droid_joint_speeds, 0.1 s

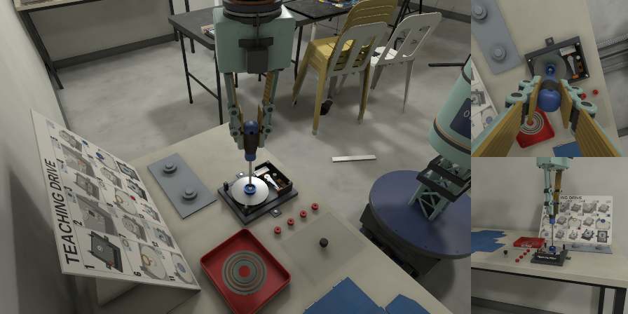R joints 12 46 82 0 52 -75, 907 -179 990, 0 0 -100, -89 45 0, 30. Torso joints 130. Base. Camera 1180 197 1360, -39 -62 -68, -84 55 -3

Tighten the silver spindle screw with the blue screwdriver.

[0.00, 0.00, -0.01, 0.00, 0.00, -1.51, 0.88, 0.000, 0.000, 0.000, 0.00]
